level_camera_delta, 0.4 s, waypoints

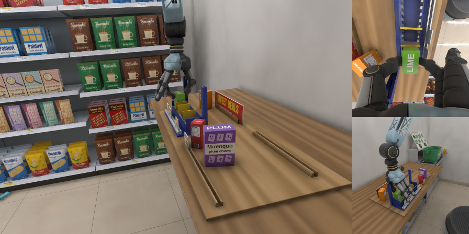R -2 221 868, -2 100 -6, -98 -3 -21, 35, tips 0 -31 176, 30 101 174, 0 28 177, -30 95 176. Camera 1126, -3 36 93, 100 7 0

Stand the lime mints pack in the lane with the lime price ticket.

R499501500500500500505t500497500i500501500m500502500r500502499
